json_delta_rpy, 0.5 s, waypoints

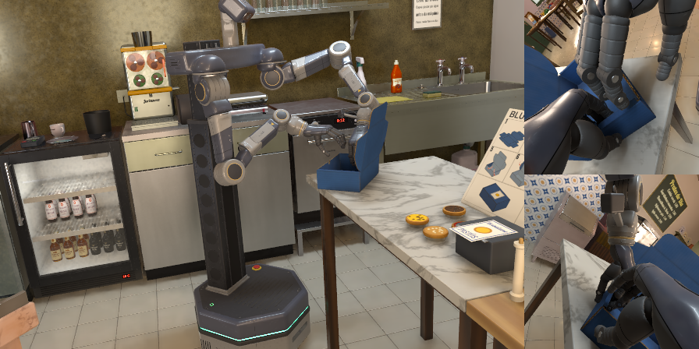R 414 80 908, 47 17 -87, 82 29 50, 52, tips 15 13 124, 21 81 125, 4 80 125, -13 81 121, -27 83 109. L 495 92 858, 1 0 -100, -3 100 0, 6, tips 15 -40 124, 21 -61 125, 4 -61 123, -13 -60 121, -28 -63 109. Base. Camera 1131 -1536 1335, -53 80 -28, 85 53 -8

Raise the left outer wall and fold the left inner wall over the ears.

{"right": {"position": {"x": 4.0, "y": 8.6, "z": -7.1}, "rotation": {"roll": -0.1, "pitch": -0.2, "yaw": 0.4}, "thumb": {"thumb_x": -0.1, "thumb_y": 0.4, "thumb_z": 0.0}, "index": {"index_x": 0.1, "index_y": 0.2, "index_z": 0.2}, "middle": {"middle_x": 0.0, "middle_y": -0.1, "middle_z": 0.0}, "ring": {"ring_x": 0.0, "ring_y": -0.2, "ring_z": 0.0}, "little": {"little_x": -0.1, "little_y": 0.8, "little_z": 0.0}}, "left": {"position": {"x": 0.9, "y": 0.5, "z": -2.4}, "rotation": {"roll": 0.0, "pitch": 0.1, "yaw": 0.1}, "grip": 0.00, "thumb": {"thumb_x": 0.0, "thumb_y": -7.0, "thumb_z": -2.2}, "index": {"index_x": -0.1, "index_y": 1.0, "index_z": 0.2}, "middle": {"middle_x": -0.7, "middle_y": 0.1, "middle_z": -0.2}, "ring": {"ring_x": 0.2, "ring_y": 1.9, "ring_z": -0.5}, "little": {"little_x": -0.1, "little_y": 0.1, "little_z": 0.0}}}
